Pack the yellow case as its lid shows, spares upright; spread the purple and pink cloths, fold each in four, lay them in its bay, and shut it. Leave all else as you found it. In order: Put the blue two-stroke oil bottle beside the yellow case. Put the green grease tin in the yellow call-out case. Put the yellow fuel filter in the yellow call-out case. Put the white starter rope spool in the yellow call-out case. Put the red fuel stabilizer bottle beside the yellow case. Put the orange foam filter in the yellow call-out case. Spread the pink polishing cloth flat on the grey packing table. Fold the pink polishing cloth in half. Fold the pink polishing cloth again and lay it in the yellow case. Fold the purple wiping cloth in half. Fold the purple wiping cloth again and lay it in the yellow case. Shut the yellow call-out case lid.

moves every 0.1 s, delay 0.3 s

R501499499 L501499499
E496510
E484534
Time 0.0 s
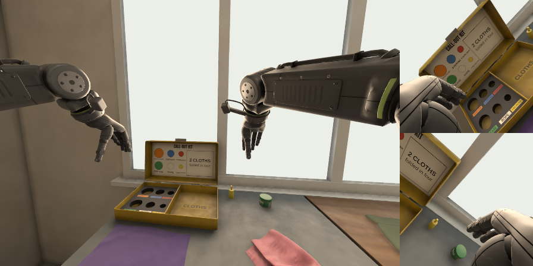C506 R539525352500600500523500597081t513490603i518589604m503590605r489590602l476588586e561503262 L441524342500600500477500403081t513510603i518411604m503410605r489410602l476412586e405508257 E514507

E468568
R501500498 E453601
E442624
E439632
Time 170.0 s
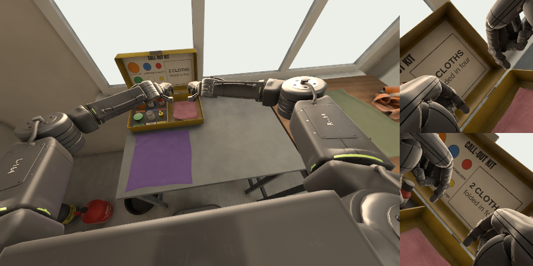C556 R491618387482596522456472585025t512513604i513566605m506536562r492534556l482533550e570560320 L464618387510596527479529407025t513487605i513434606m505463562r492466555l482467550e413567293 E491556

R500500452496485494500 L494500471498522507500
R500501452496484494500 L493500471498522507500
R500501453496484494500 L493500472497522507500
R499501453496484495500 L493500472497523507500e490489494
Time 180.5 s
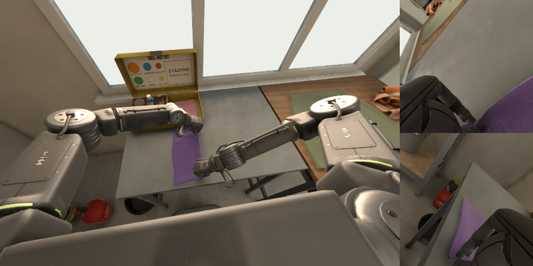C556 R504642292500600500400500501001t513528604i514547607m506536559r492535551l482534546e593567310 L498642350497599512404500472002t513473605i514452606m506464560r492465553l482466547e423568298 E491556

Rr500500501 Lt500501500
Lr500501501
hold
Rt500501500 Ll501501500
R500492499t500495500i500505500 L499491498t500506500i500495500
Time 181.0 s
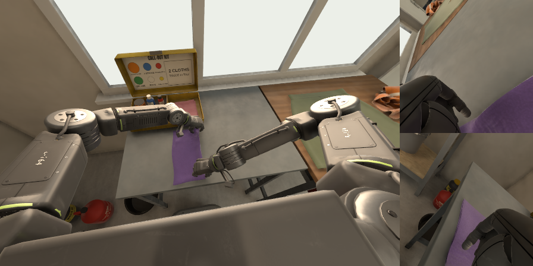C556 R505642292500600500400500501017t513518604i513560605m506536563r492534555l482533550e593566310 L498642350497599512404500472017t512481604i512440605m506464562r492466555l482466550e423568298 E491556

R500478499 L499478498i500494500e495486502
R499468502500504501500t500495500 L497468495499497499500e490476502
R499465507499510501500i500502500 L493465490498491498500e483472499
R499473512498516501500 L489472485497484497500e479478495
R499484515497520501500 L486484482497480497500e478487492
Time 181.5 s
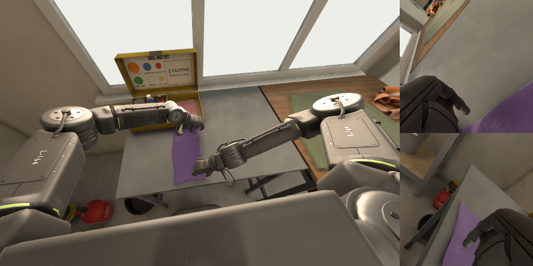C556 R505638292500600500400500502023t513515604i513564605m506536563r492534555l482533550e593565310 L498638350497599512404500471024t512486604i512435605m506464562r492466556l482467550e422567298 E491556

R499494517498523502500 L485493480497478496500
R499499518498524502500 L484499479496478496500
R499500518498524502500e502514494 L484500479496478495500
R499500518498524502500e499512496 L484500479496478496500
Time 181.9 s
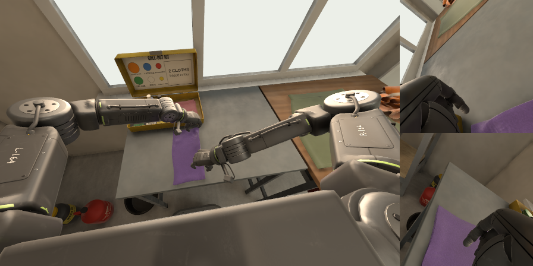C556 R504629296498600498402499520025t513513604i513566605m506536563r492534555l482533550e597561309 L494630345498600508411502455025t512487604i512434605m506464562r492466556l482467550e416558297 E491556

R499500517498523502500e499511497 L484500479497477496500
R499500517498523502500e497511498 L484500479497477496500
R499501517498524502500 L484500479497477495500
R499501518498524502500 L484500480497477495500
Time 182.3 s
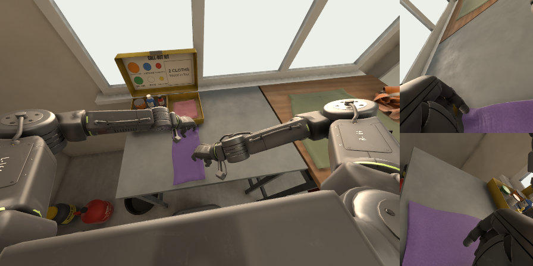C556 R504629303495600496412498547025t513513604i513566605m506536563r492534555l482533550e598566306 L489630338501600504426504433025t512487604i512434605m506464562r492466556l482467550e407562291 E491556

R499500518498524502500 L484500480497477496500
R499500518498524502500 L484500480496478496500
R499500517498523502500 L484500479496478496500
R499500517498523502500 L484500479496478496500e489509484
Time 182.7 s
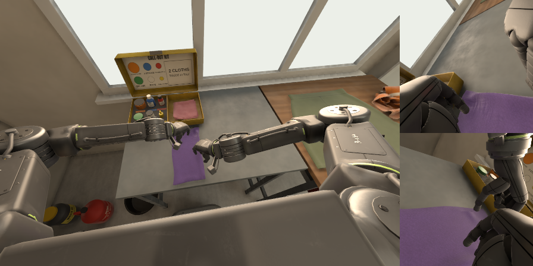C556 R503630309491599494429498570025t513513604i513566605m506536563r492534555l482533550e597570306 L484630331506600502447505415025t512487604i512434605m506464562r492466556l482467550e401568284 E491556

R500500517498523501500 L484500479497478496500e490508485
R500500516498522501500 L485500480497479496500
R500500514499519501500 L487500483497482497500
R499500511499515501500e491504504 L491500486498486498500
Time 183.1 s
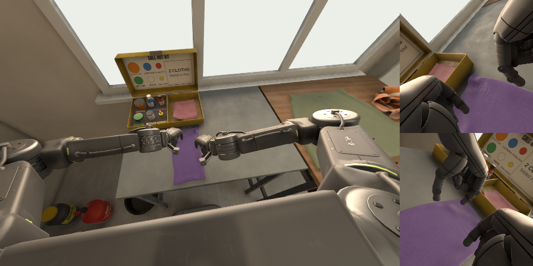C556 R503630316487599494454499589025t513513604i513566605m506536563r492534555l482533550e594575306 L478630323512599499475502403025t512487604i512434605m506464562r492466556l482467550e396574276 E491556

R499500506500510501500e492501504 L494500491499491499500
R500499503e496500502
hold
hold
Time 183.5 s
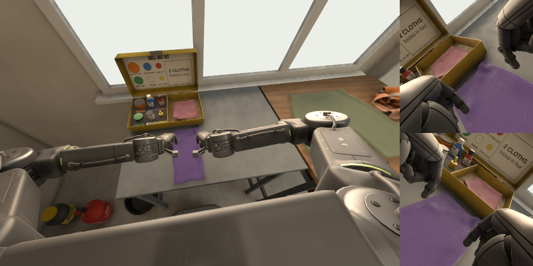C556 R503630321485599495471500596025t513513604i513566605m506536563r492534555l482533550e592577307 L474630318515599499492501400025t512487604i512434605m506464562r492466556l482467550e394575273 E491556

R500500499500500500500
hold
hold
R500499499
R501499499
L501500499
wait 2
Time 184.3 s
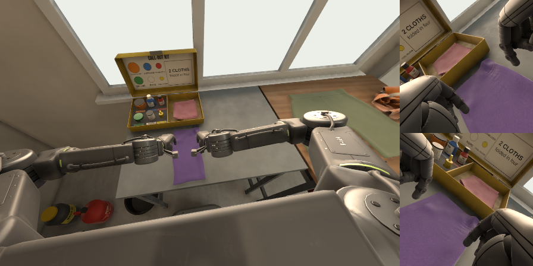C556 R502630321485599496474500596025t513513604i513566605m506536563r492534555l482533550e591577307 L474630318515599500495500400025t512487604i512434605m506464562r492466556l482467550e394576272 E491556

hold
R497509502500497500500 L505509500499498500500
R494519504500494500500 L509520501499496500500
R494528504500493500500 L510529501
R496531503 L507531501500497500500
R499527501 L503526500
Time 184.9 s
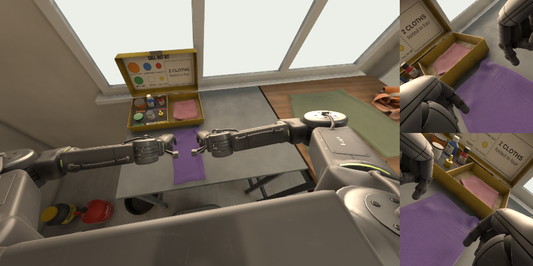C556 R502631321485599496473500596025t513513604i513566605m506536563r492534555l482533550e591577307 L474631318515599499495500400025t512487604i512434605m506464562r492466556l482467550e394576273 E491556

R499520500501499500500e496507498 L501520499
R500513499 L500513499
R500509499 L500509499
hold
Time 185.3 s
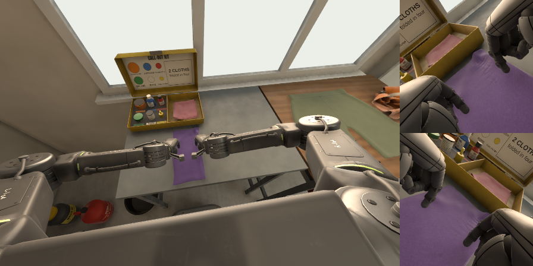C556 R501641323485599494467500594025t513513604i513566605m506536563r492534555l482533550e589581306 L477641319515599499499499400025t512487604i512434605m506464562r492466556l482467550e398583273 E491556

L500504499
hold
hold
Rt500505500i500495500 Lt500495500i500505500
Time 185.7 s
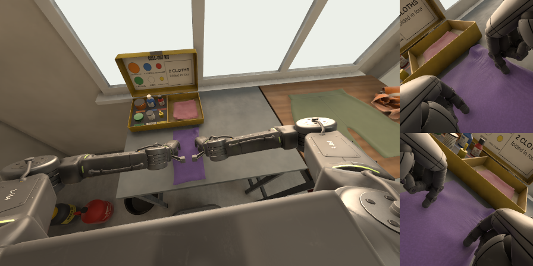C556 R501644323485599495466500594025t513513604i513566605m506536563r492534555l482533550e589582306 L477644319515599500499500400026t512487604i512434605m506464562r492466556l482467550e399585273 E491556

R500503500 L500503499
Ri500495500
Rt500505500i500495500 L500503499t500495500i500505500
Ri500495500 Li500505500
Ri500494500 Lt500496500i500505500
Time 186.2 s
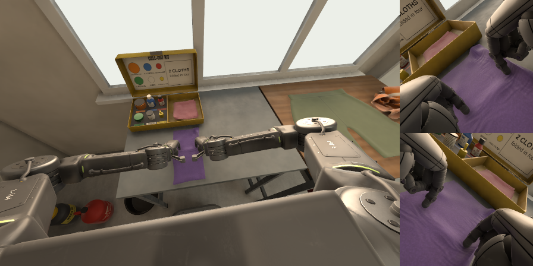C556 R500644323485599495466500594023t513515604i513563605m506536563r492534555l482533550e589582306 L477644319515599500499500400023t513486604i512436605m506464562r492466556l482467550e399585273 E491556

Rt499504500i500494500 Lt500496500i500505500
Rt499504500i500494500 Lt500496500i500506500
Rt499504500i500493500 Lt500496500i500506500
Rt499505500i500493500 Lt500496500i500506500
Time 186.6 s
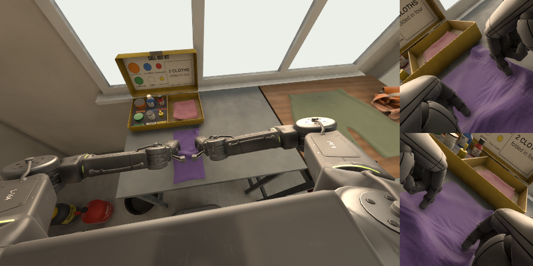C556 R500644324485599495466500594018t513517604i513559606m506536563r492534555l482533550e588582306 L477644319516599500499500400019t513483604i513440605m506464562r492466556l482467550e399585273 E491556

Rt499505500i500492499 Lt499496500i500507500
Rt500505500i500497499 Lt499495500i500507500
Rt499505500 Lt500495500i501508500
Rt499504500 Lt500495500i501508499
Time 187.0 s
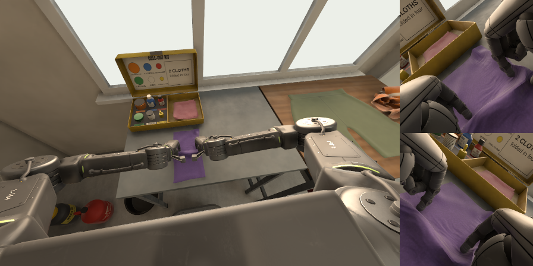C556 R500644324485599496466499594012t513521605i513555606m506536563r492534555l482533550e589582306 L477644319516599500499500400013t513480605i513444606m506464562r492466556l482467550e399585273 E491556

Rt499504500 Lt500495500i501509499
Rt499504500 Lt500494500i500504499
Rt499504500 Lt500494499
Rt499504500 Lt500496499i501505499
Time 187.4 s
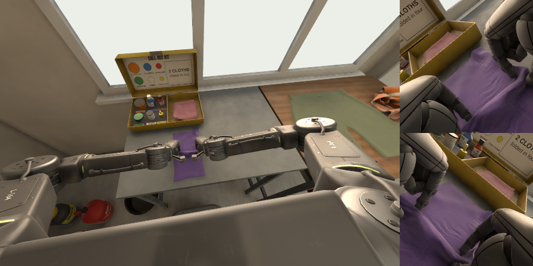C556 R500644324485599495466499594005t514527604i513553606m506536563r492534555l482533550e588582306 L477644319516599500499500400005t513476605i514452606m506464562r492466556l482467550e399585273 E491556

Rt499504500 L499504500500500500500t500492497i502510497m500500498r500500498l500500499
Rt499504500 Lt500491497i502511496m500500497l500500498
Rt499505500 Lr500500497
Rt499502499i500496499 L500503499m500500497l501500498
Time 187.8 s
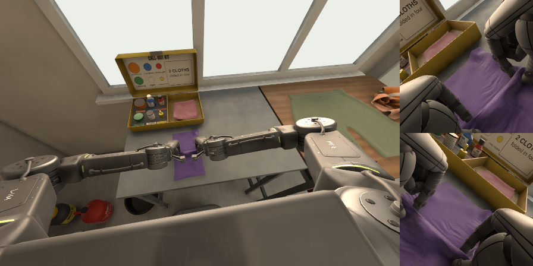C556 R500644324485599495466499594001t514531605i513553606m506536563r492534555l482533550e588582306 L477644319516599499499500400002t513473605i514454606m506464562r492466556l482467550e399585273 E491556

Rt499507498i501491498m500500498r500500498l501500499 Lr500500498l501500498
Rt499508497i501490497m500500497l501500498 Lm500500497r500500498
Rr500500497 Lr500500498l500500498
Rm500500497l500500498 Lm500500498r500500498
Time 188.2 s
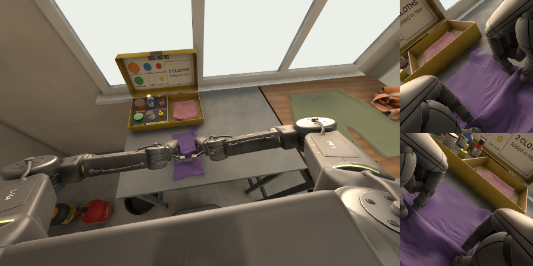C556 R500644323485599495466499594000t514534605i513552605m506536563r492534555l482533550e588582306 L477644320516599500499500400000t514471604i515456605m506463558r492466553l483467547e399585273 E491556

Rr500500498l500500498 Lm500499498r500499498l500499499
Rm500500497r500500498l500500498 Ll500499499
Rr500500498l500500498
Rm500500497r500500498 Lr500499499l500499499
Rr500501498l500501498
R501501499 L500501498
R501492499m500501499 L499492498e498494503
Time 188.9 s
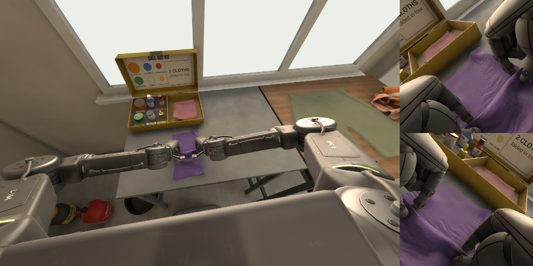C556 R500644323485599495466499594000t514534605i513550605m506537557r492534550l482533546e589582306 L477644320516599500499500400000t514471604i515457605m506462555r492466549l482466544e399585273 E491556

R501481500r500501499 L499481499e496489505
R501469500 L499469499e494484506
R501462499 L500461499e494482506
R501458499 L500458498e494481506
R501457499499500499500 L499457499e495479507
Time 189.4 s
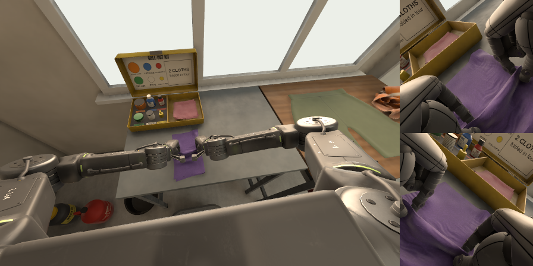C556 R500642323485599495467500594000t514535604i513549605m506537554r492535549l482534544e589581306 L477642319516599499499500400000t513471604i515457605m506462554r492465549l482465544e399583273 E491556

R500456500e500473511 L499456500e494475508
R498454501e497464514 L498455501e494465512
R497454502e495455516 L497454502e494456513
R496455502e493450516 L496455502e495450512
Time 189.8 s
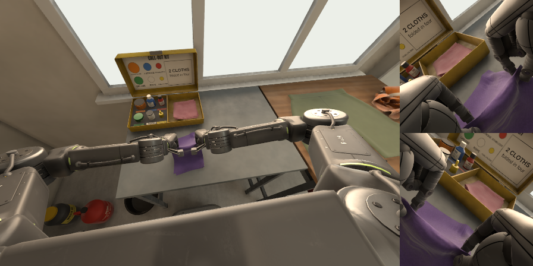C556 R501628323485599495467500594000t514535604i513549605m506538554r492535548l482534544e590575309 L477628319516599500499500400000t513471604i515457605m506462554r492465549l482465544e397577275 E491556

R496462502e493454512 L496463502e496454509
R496471501e494462508 L497472502e498463506
R498483500e496476504 L498483501e497477502
Le500489501
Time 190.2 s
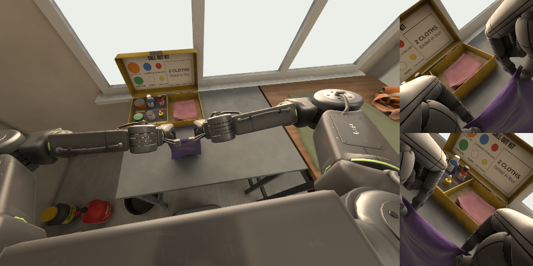C556 R500613324486599494466500594000t514535604i513549605m506538554r492535548l482534544e589561313 L476613319516599500499500400000t513471604i515457605m506462554r492465549l482465544e395564279 E491556

hold
hold
hold
hold
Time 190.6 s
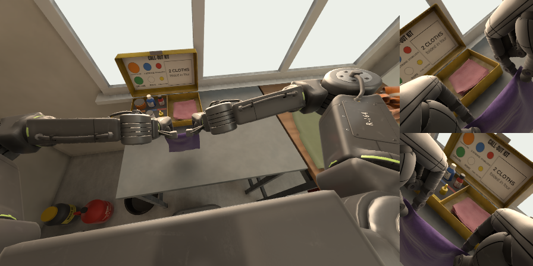C556 R499605324486599494467501594000t514535604i513549605m506538554r492535548l482534544e587551315 L475605320516599500499500400000t513471604i515457605m506462554r492465549l482465544e394554281 E491556

hold
hold
R501501499
hold
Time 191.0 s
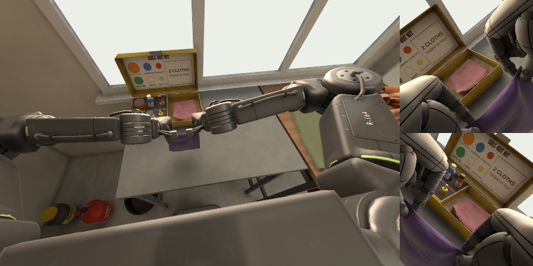C556 R499605324486599494467501594000t514535604i513549605m506538554r492535548l482534544e587551315 L475605320516599499499500400000t513471604i515457605m506462554r492465549l482465544e394554281 E491556

hold
hold
hold
hold
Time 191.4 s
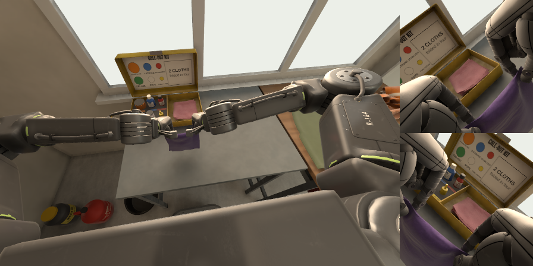C556 R499606324486599494466501594000t514535604i513549605m506538554r492535548l482534544e588551315 L475605320516599499499500400000t513471604i515457605m506462554r492465549l482465544e394554281 E491556

hold
hold
hold
R500499499
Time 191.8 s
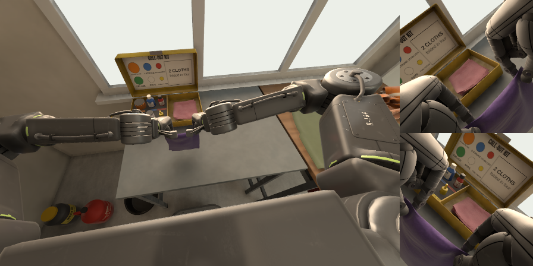C556 R499606324486599494466501594000t514535604i513549605m506538554r492535548l482534544e588551315 L475605320516599499499500400000t513471604i515457605m506462554r492465549l482465544e394554281 E491556

hold
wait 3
B506499500
B517496500
B530494501
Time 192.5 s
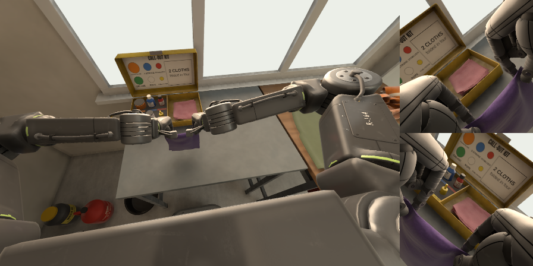C556 R499606324486599494467501594000t514535604i513549605m506538554r492535548l482534544e587551315 L475605320516599499499500400000t513471604i515457605m506462554r492465549l482465544e394554281 E491556

B540492501
B544491501
B540492501
B531494501
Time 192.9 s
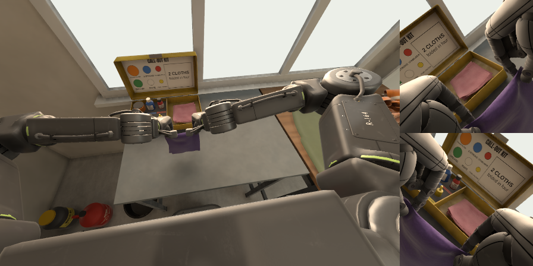C555 R498605325486599495467500594000t514535604i513549605m506538554r492535548l482534544e587551315 L475605321516599500499500400000t513471604i515457605m506462554r492465549l482465544e394554280 E491556

B519496500
R500497494501501500500
hold
hold
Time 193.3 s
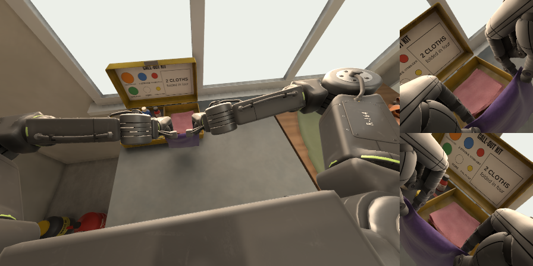C556 R499606323486599494466501594000t514535604i513549605m506538554r492535548l482534544e587551312 L475606319516599499499499400000t513471604i515457605m506462554r492465549l482465544e394553277 E491556

hold
hold
hold
hold
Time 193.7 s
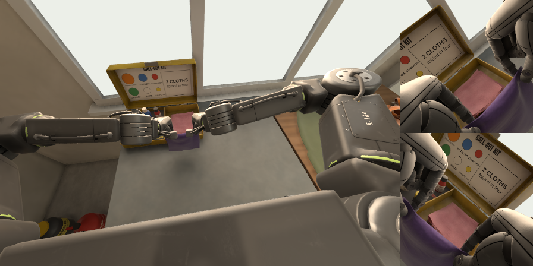C556 R499605324486599495467500594000t514535604i513549605m506538554r492535548l482534544e587551316 L475605320516599500499500400000t513471604i515457605m506462554r492465549l482465544e394554282 E491556

hold
hold
hold
hold
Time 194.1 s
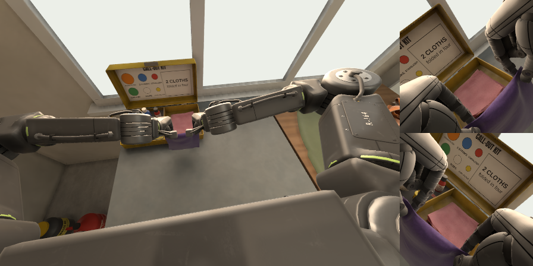C556 R499606324486599494467501594000t514535604i513549605m506538554r492535548l482534544e587551315 L475605320516599499499499400000t513471604i515457605m506462554r492465549l482465544e394554280 E491556

hold
hold
hold
hold
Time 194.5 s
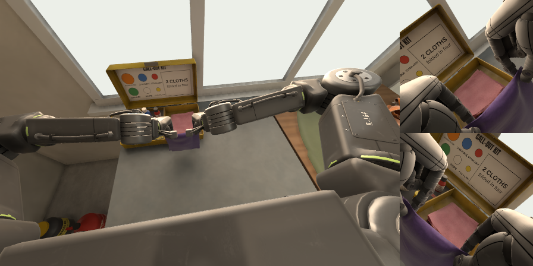C556 R499606324486599494467501595000t514535604i513549605m506538554r492535548l482534544e587551315 L475605320516599499499500400000t513471604i515457605m506462554r492465549l482465544e394554281 E491556

hold
hold
hold
hold
